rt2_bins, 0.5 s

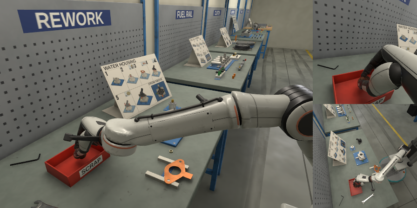R 866 225 952, 55 14 -82, 66 -68 32, 0, tips 22 52 176, 23 82 178, 10 64 90, -14 61 79, -31 59 72. Base. Camera 349 588 1396, 44 -79 -43, -88 -48 0

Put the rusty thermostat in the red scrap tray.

0 129 128 116 128 128 128 255 128 128 128 128 128 128 128 128 128 128 128 128 128 128 128 128 128 128
